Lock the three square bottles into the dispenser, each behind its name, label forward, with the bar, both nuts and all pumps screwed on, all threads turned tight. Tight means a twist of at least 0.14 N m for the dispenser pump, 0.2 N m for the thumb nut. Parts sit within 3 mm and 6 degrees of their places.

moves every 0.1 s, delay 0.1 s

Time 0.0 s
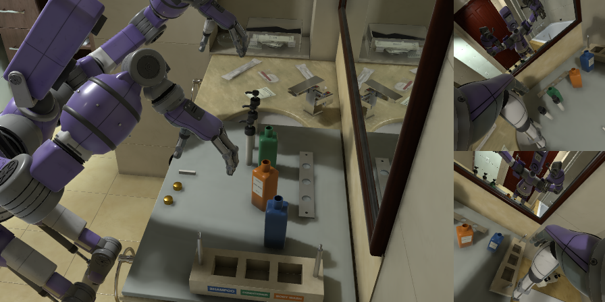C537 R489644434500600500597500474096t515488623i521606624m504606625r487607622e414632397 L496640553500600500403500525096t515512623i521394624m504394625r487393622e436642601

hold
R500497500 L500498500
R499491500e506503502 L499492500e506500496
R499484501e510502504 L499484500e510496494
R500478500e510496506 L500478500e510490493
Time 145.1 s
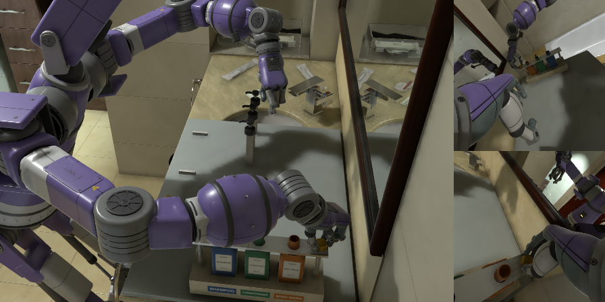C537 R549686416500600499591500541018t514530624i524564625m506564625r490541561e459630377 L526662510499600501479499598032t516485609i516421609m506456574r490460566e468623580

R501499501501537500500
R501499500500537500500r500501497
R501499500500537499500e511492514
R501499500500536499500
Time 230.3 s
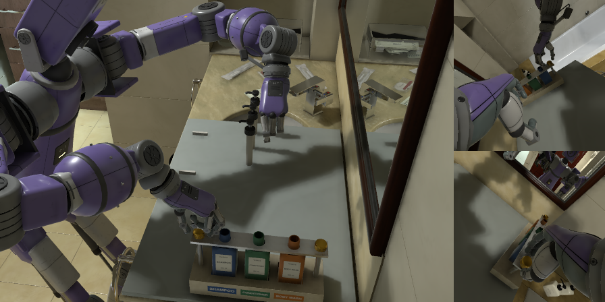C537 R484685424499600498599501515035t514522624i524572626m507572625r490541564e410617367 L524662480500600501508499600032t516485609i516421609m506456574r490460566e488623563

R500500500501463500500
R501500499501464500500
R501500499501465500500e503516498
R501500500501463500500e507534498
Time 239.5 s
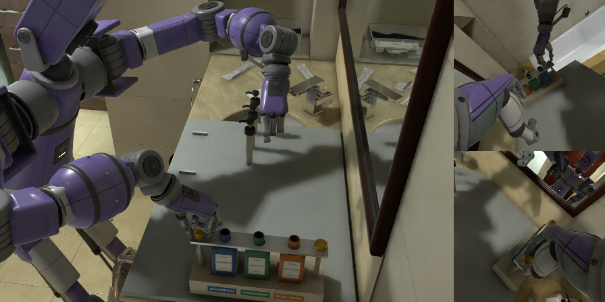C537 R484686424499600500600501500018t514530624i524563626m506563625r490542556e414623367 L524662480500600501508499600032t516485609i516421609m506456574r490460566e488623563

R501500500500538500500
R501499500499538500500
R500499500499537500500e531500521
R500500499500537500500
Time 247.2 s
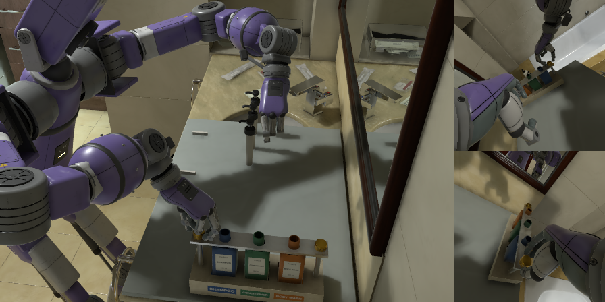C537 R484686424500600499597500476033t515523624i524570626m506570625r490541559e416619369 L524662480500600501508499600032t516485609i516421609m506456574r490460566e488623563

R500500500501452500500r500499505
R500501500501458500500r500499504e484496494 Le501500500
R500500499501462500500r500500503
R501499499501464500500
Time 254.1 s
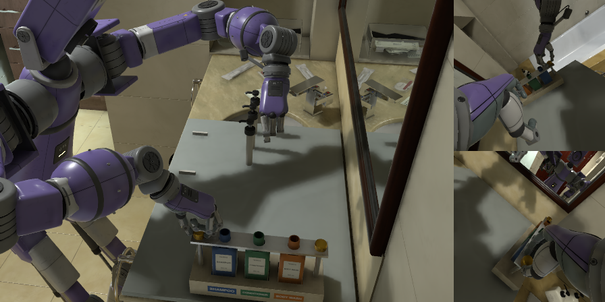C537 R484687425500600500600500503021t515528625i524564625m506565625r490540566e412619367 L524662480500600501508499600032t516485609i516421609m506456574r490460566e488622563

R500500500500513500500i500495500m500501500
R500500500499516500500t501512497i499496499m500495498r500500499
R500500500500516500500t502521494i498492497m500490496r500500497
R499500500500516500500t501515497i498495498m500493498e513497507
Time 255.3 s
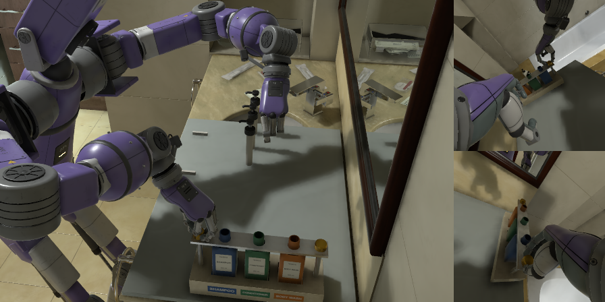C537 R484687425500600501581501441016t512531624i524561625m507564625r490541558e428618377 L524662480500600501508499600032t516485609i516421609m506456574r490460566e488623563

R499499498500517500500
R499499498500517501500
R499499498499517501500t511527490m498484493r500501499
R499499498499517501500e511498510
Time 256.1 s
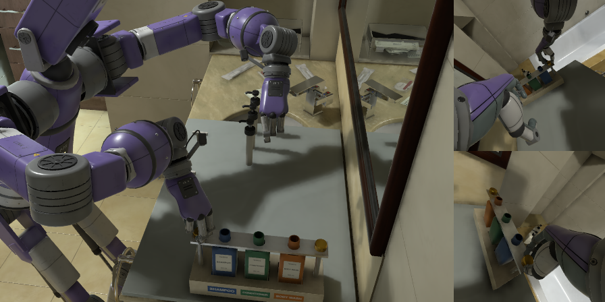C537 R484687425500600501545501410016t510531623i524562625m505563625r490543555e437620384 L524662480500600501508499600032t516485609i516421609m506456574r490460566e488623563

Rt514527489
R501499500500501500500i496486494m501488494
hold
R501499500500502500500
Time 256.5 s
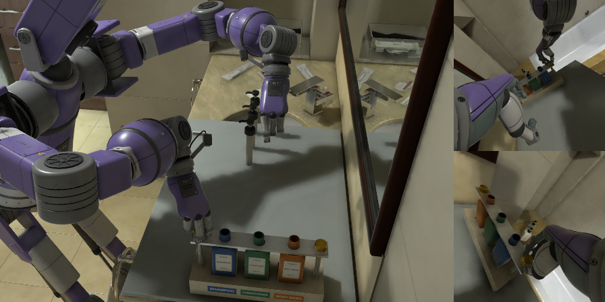C537 R484687425500600500539501408016t511532623i524562625m506562625r490543555e437620385 L524661480500600501508499600032t516485609i516421609m506456574r490460566e488623563

R501499500500507500500e504493506
R501499500500513500500e507487511
R501499500500516500500t514527489m499487494e509486514
R501499500500517500500e508487514 Le501498500
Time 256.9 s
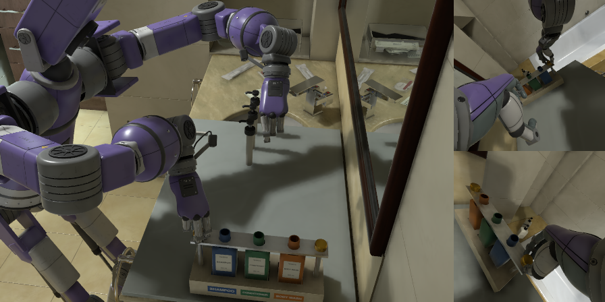C537 R484687425500600501525501403016t511532623i524562625m506563625r490543555e440617389 L524661480500600501508499600032t516485609i516421609m506456574r490460566e488622563

R500499500500517500500
R498498500500516500500e506494511
R498498500500510500500
hold
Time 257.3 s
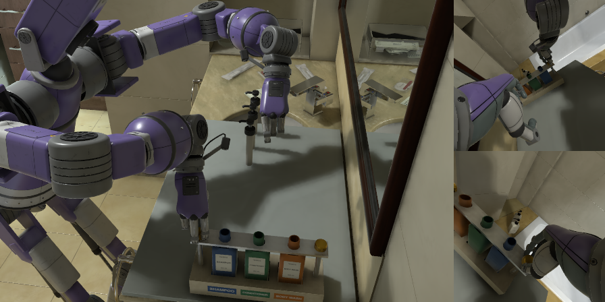C537 R485687425500600500506500400016t516531624i524561624m505563625r490543555e442614393 L524662480500600501508499600032t516485609i516421609m506456574r490460566e488623563

hold
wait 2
Rt508527489i497488496 Lt500502503i500497505m500500504
Lt502509511i502489513m499495522
Lt500517515i504480515m499472544
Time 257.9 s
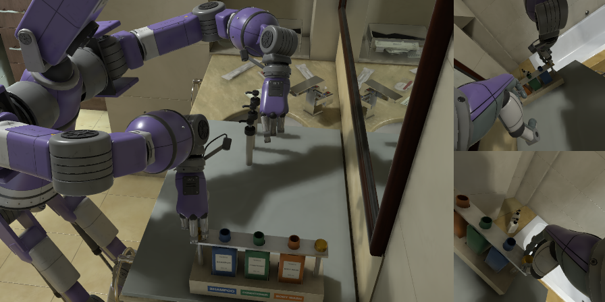C537 R485687425500600501505501400016t516532624i524561625m505563625r490543555e442614393 L524662480500600501508499600034t516487610i515418612m506457577r490460566e488623563

Lt500522511i505480509m500449544
Lt498518504i505490503m501448527
Lt499509500i505498501m502463508
Rt507527489 Lt499504499i503497500m501482500
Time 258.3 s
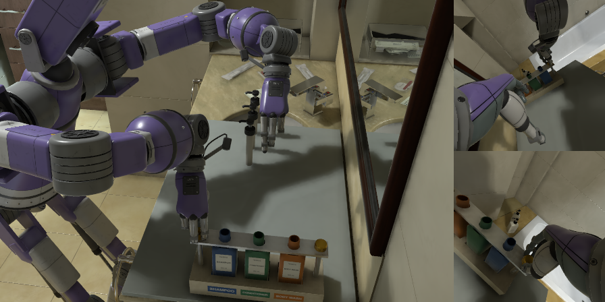C537 R485687425500600501505501400016t516531624i524561625m505563625r490543555e442614393 L524662480500600501508499600094t516510624i521397625m506406625r490460566e488623563

hold
R499500500500500500500
hold
hold
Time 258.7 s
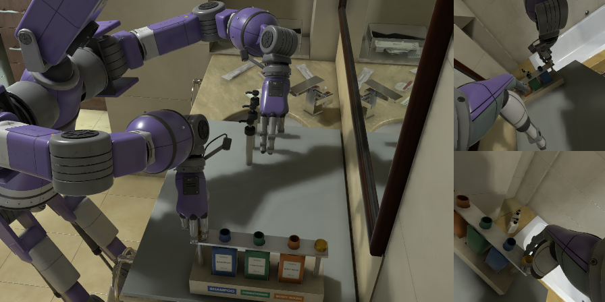C537 R485687425500600500506500400015t515532624i523561625m504563625r490543555e442614393 L524662480500600501508499600096t515512623i523395625m506394625r490460566e488623563

hold
R500500500500500500500
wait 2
Rt506527489i498488496
Rt506525490i498489496 Lt500499500i500501500m500501500
R499499500t503513496i499495498m501493497 L500501506500499500500t500494502i500507501m500507501
R498498499501502501500t501500500i499500500m500499500 L500503516500498500500t500489501i500511500m500513500
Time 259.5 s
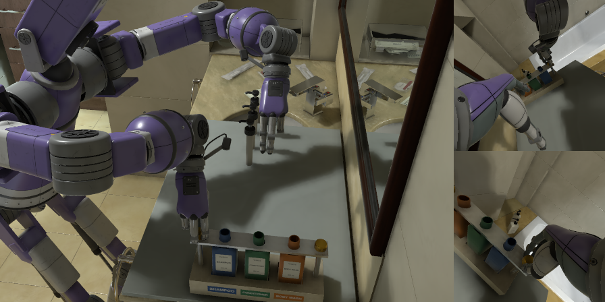C537 R485687425500600500506500400015t515531624i524561625m504563625r490543555e442614393 L524662480500600501508499600096t515512623i523397625m506395625r490460566e488623564

Rt500499500i500501500m500501500 L499505530500496500500t500485501i501508499m500512500
R498498500t500499500i500502500m499502500 L499507541500494500500t500488500m500511500
R498491500t500499500i500502500m500502500e498491501 L499509548500493500500t500497500i500501499m500505500
R498481500t500498500i499503500m500503500e495479503 L499510550500493500500t500499500i500501500m500501500
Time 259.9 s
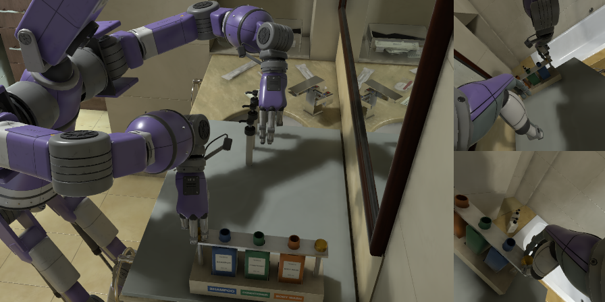C537 R484687425499600501505501400021t515528624i524564625m504565625r490543555e442613393 L524664494500600501501499600073t515496625i524408625m506409625r490460566e480626576

R497475496t500491500i499509500m501509500r500498504e490475499 L498510551500493500500t500493500i500505501m500502500r500500499
R494474490500498500500t500486500i500514500m501514500r500497506e486480493 L499510552500493500500t500498500i500504500r500499500
R490475484500493500500m501511500r500497507e479483484 L499509552500493500500t500496500i500504500m500504500r500500499
R488482481500487500500m501506500r500499506 L499510550500493501500t500488500i499507500m500508499r500500498
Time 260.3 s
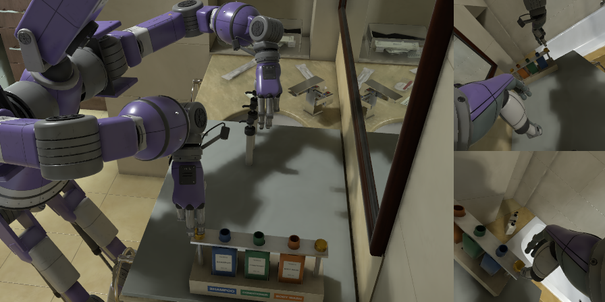C537 R482676422500600501507501400042t515519624i523575625m505576625r490540560e436604390 L523668516500600500491500600066t515493625i524412626m506412625r490459566e467630588

R486487478500483500500r500500505 L499510551500493500500t500501500i500501500m500501500r500500501
R485489476500481500500i500501500 L499509551501493500500t500503500i500499500m500498500r500500501
R484490474500480500500 L499509552501492500500
R484492474500481500500 L499509550500493500500
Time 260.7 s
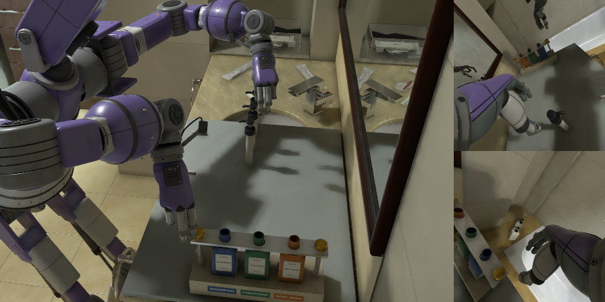C537 R476670412500600501532501405050t515514624i524579625m506579625r490540566e421602378 L523673538500600500480500598063t515492625i524414625m506414625r490460566e455633595

R483493473500481500500 L500509551500493500500
R482493472500481500500 L500510552500493500500e481506508
R482493472500482500500 L499510550501493500500
R482493472500482500500 L499509548501493500500
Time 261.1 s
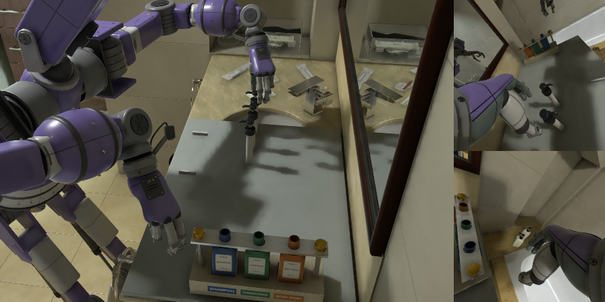C537 R469667401500600501557501418050t515514624i524579625m506579625r490540566e400606366 L522677560500600499470501595065t515493625i524413625m506413625r490460566e446635599

R483492472500481500500 L499507540500494500500
R482493472500480500500 L500505528500496500500
R482493472500481500500e448530491 L500503515501498500500
R482494471500481500500 L500502507
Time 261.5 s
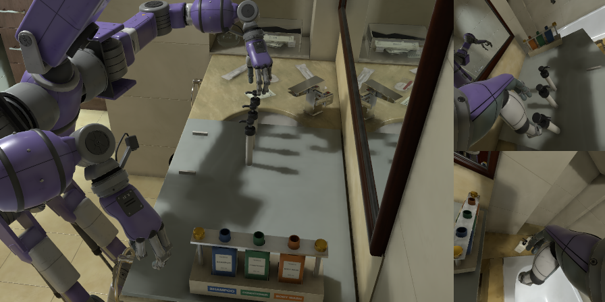C537 R462664389500600501578501437050t515514624i524579625m506579625r490540566e377617361 L522679574500600499463501593066t515493625i524413625m506413625r490460566e443634599

R484495474499483500500 L500501502
R487495479500486500500
R492496487500491500500e485508503 Le500507500
R497499494500496500500e492504501
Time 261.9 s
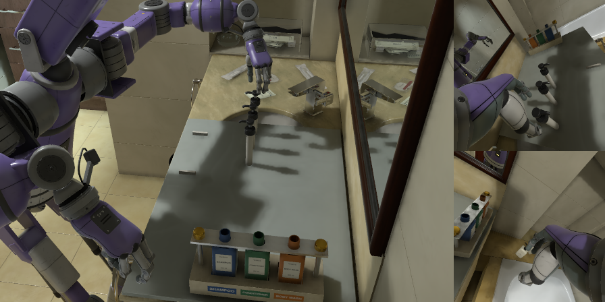C537 R455662379500600501590501456050t515514624i524579625m506579625r490540566e363624361 L522680576500600500463500593066t515493625i524413625m506413625r490460566e443635599

hold
hold
L500501500t500501500m500501500
L500508500t500497500i500505500m500505500
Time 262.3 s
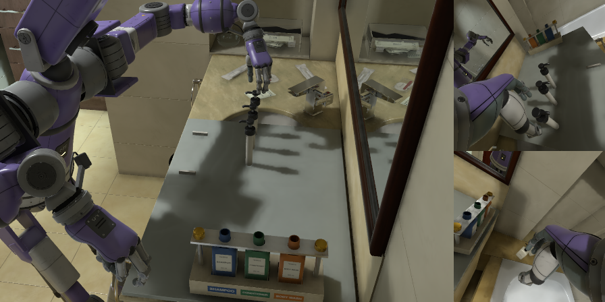C537 R455662378500600501591501458050t515514624i524579625m506579625r490540566e362625361 L522680576500600500462500593066t515493625i524413625m506413625r490460566e443635599

L500516500
L500525500m500505500
L500529499t500497500i500505500m500505500
L500526499t500497500i500505500m500505500
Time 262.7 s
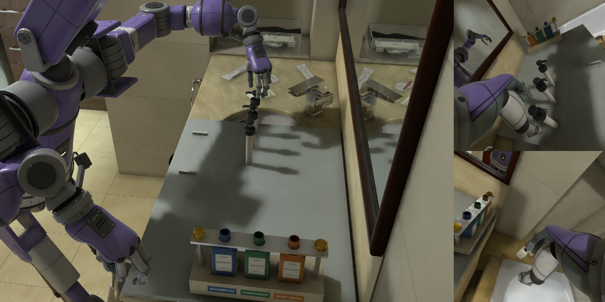C537 R455662378500600501591501458050t515514624i524579625m506579625r490540566e363625361 L522688575500600500463500593058t515491625i524418625m506418625r490460566e443636599

L500517500t500496500i500505500m500505500
L500509500i500505500m500505500
Lt500496500i500505500m500505500
Lt500496500i500505500m500505500
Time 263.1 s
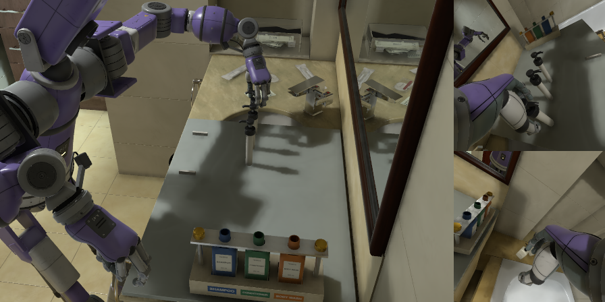C537 R455662378500600501591501458050t515514624i524579625m506579625r490540566e363625361 L522694575500600500463500593048t515487625i524424625m506424625r490460566e444636599

Lt500496500i500505500m500505500
Lt500495500i500505500m500505500
Lt500495500i500505500m500505500
Lt500494500i500505500m500505500
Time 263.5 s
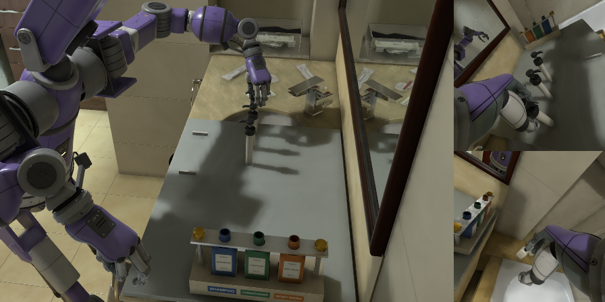C537 R455662378500600501591501458050t515514624i524579625m506579625r490540566e363625361 L522694575500600500463500593036t515482625i524431625m506431625r490460566e444636599

Lt500494500i500505500m500505500
Lt500494500i500505500m500505500
Lt500497500i500503500m500502500
Lt500494499i500503499m500502499
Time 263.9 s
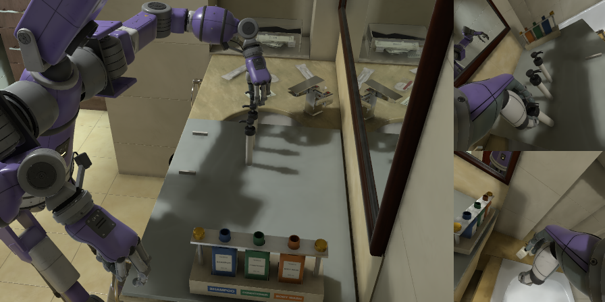C537 R455662378500600501591501458050t515514624i524579625m506579625r490540566e363625361 L522694575500600500463500593027t515477625i524435626m506435626r490460566e444636599

Lt500488497i499505498m500504498r500500497
L500499500t501484496i499507498m500507497
L500489500i499507498r500500497
L500477500t501484496i499509498m499508497r500500497
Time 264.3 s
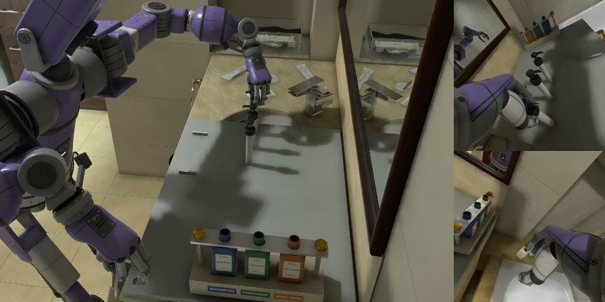C537 R455662378500600501591501458050t515514624i524579625m506579625r490540566e363625361 L522692575500600500463500593025t515475625i524435626m507435625r490460563e444636599

L500464500t501485496
L500454500r500500497
L500447500
L500446500m500508497r500499497e508498498
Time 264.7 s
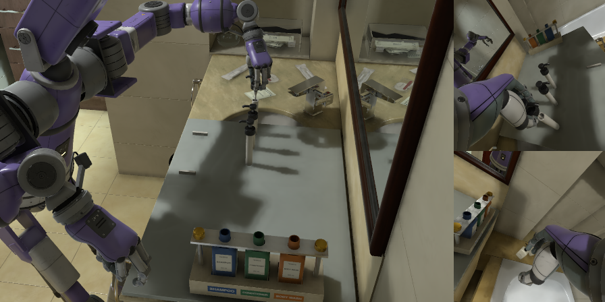C537 R455662378500600501591501458050t515514624i524579625m506579625r490540566e363625361 L522674575500600500462500593025t515476624i524436626m506436625r490460560e444634599

L500446498e512498496
L501450494
L502456483500496501500t502484496r500499498
L503468470500493501500
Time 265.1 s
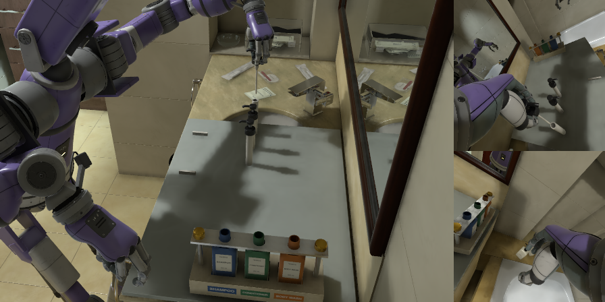C537 R455662378500600501591501458050t515514624i524579625m506579625r490540566e363625361 L522653572500600500460500592025t515476624i524436626m506436625r490458557e449633598

L504477458500488500500
L505486452500484500500
L505493447500483500500
L505497447499484500500
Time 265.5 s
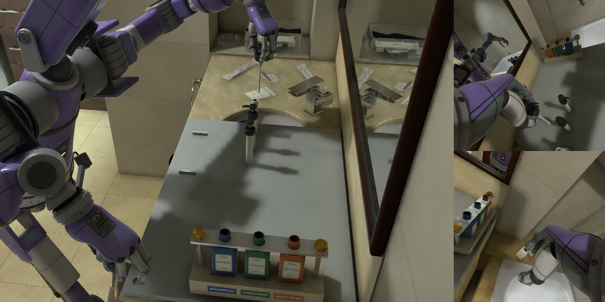C537 R455662378500600501591501458050t515514624i524579625m506579625r490540566e363625361 L524646552500600501442499582025t515476624i524436626m506436625r490458556e452631596

L504500447499485500500
L505500446499485500500
L505500447499485500500
L505500446499484500500
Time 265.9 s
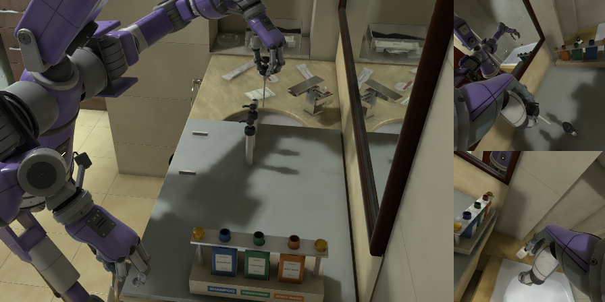C537 R455662378500600501591501458050t515514624i524579625m506579625r490540566e363625361 L526646530500600500426499567025t515476624i524436626m506436625r490458556e460629592

L505500446500484500500
Re500500501 L505500445500484500500e534488473
L505500447499485499500e533487470
L504499447499485499500e533486465
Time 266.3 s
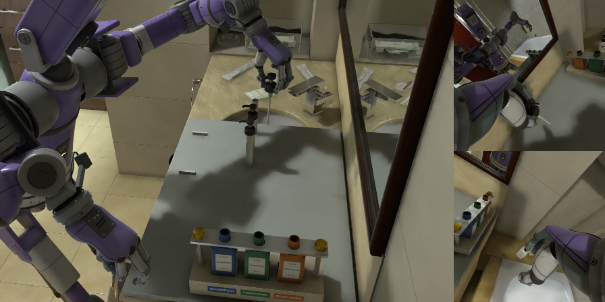C537 R455662378500600501591501458050t515514624i524579625m506579625r490540566e363625361 L529646507500600500412500548025t515476624i524436626m506436625r490458556e475624581

L504500447500485500500e533486460
L505500447500484500500
R500500500 L505500447500484500500
L505500446500485500500
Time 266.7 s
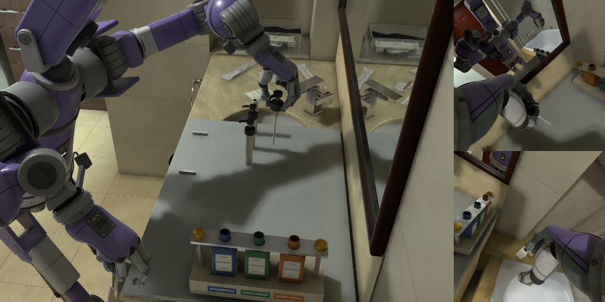C537 R455662378500600501591501458050t515514624i524579625m506579625r490540566e363625361 L531646484499600500404499527025t515476624i524436626m506436625r490458556e489619561

L505500446500485500500
L505500446500484499500e516487440
L504500446500484499500e511488437
L504500446500484499500e506491436
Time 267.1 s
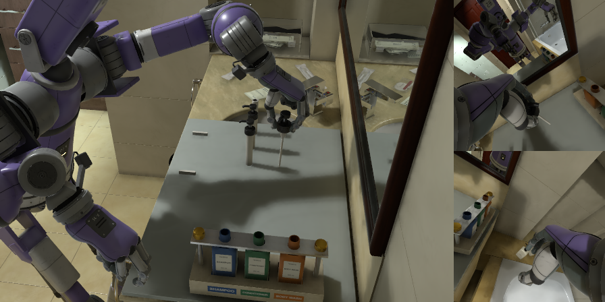C537 R455662378500600501591501458050t515514624i524579625m506579625r490540566e363625361 L533646461500600500400499504025t515476624i524436626m506436625r490458556e496614535

L505500447500485500500e500493436
L505500447499485500500e494493434
L505501446500485499500
L505502448500485499500
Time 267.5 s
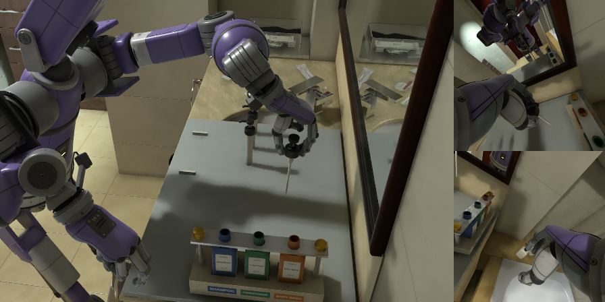C537 R455662378500600501591501458050t515514624i524579625m506579625r490540566e363625361 L535646438499600500402499481025t515476624i524436626m506436625r490458556e494611506

L504505455500486499500
L504507462500487499500i498509497r500499500
L504509468499490499500
L502511478499495499500
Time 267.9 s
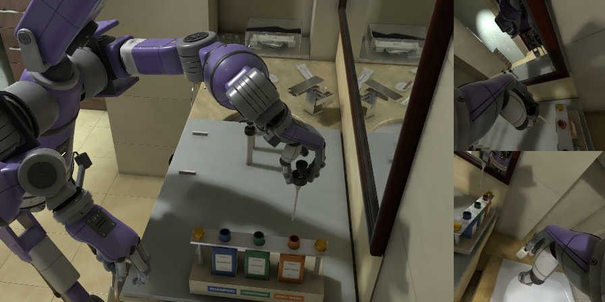C537 R455662378500600501591501458050t515514624i524579625m506579625r490540566e363625361 L536648421499600500407499463025t515476624i523436626m506436625r490457556e482613480

L502512488
L502508495
hold
hold
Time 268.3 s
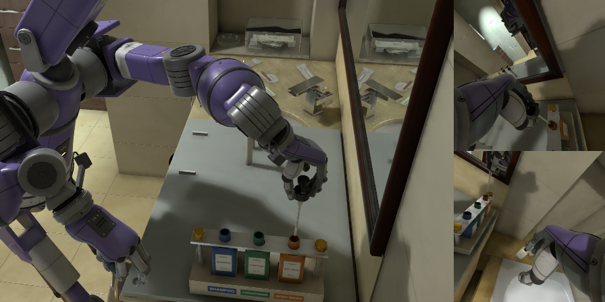C537 R455662378500600501591501458050t515514624i524579625m506579625r490540566e363625361 L537652418500600500408500461025t515476624i523436626m506436625r490457556e479616474

L499500498501499499500
L497502496501498499500
L497510497501498499500
L499520499
